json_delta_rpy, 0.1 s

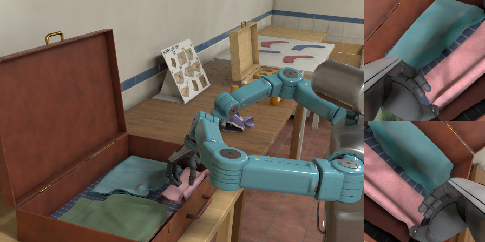R 608 -86 81, -22 0 -98, 98 3 -22, 27, tips 15 26 124, 21 68 125, 4 67 125. L 607 104 80, -23 0 -97, -97 -2 23, 26, tips 15 -26 124, 21 -67 126, 4 -67 126. Base. Camera 64 1562 830, 34 -88 -33, -92 -38 6

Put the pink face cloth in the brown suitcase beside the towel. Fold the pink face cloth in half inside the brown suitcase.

{"right": {"position": {"x": 2.0, "y": 0.3, "z": 13.4}, "rotation": {"roll": 0.0, "pitch": -1.8, "yaw": -0.1}}, "left": {"position": {"x": 1.6, "y": 0.4, "z": 14.3}, "rotation": {"roll": 0.1, "pitch": -1.2, "yaw": 0.0}}}
